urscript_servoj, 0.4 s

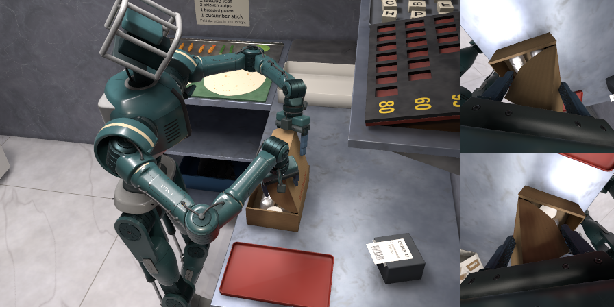R joints 70 31 -68 100 -99 88 -55, 462 -57 1048, 2 29 -96, -87 -46 -16, 88. L joints 78 46 -77 102 92 -81 113, 467 145 1048, 1 -29 -96, 86 -49 16, 87. Torso joints 491. Base. Camera 650 -1216 2128, -22 75 -62, 97 24 -6
servoj([1.2260, 0.5395, -1.1878, 1.7394, -1.7226, 1.5316, -0.9564]) # right
rq_move(51) # right
servoj([1.3559, 0.7997, -1.3518, 1.7716, 1.6021, -1.4162, 1.9731]) # left
rq_move(53) # left
set_torso([0.491])
set_base([0.000, 0.000, 0.0000])

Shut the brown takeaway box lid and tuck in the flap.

servoj([1.1345, 0.5777, -1.2329, 1.8084, -1.7881, 1.4601, -0.9347]) # right
rq_move(61) # right
servoj([1.2628, 0.8351, -1.3899, 1.8362, 1.5364, -1.3415, 1.9900]) # left
rq_move(56) # left
set_torso([0.490])
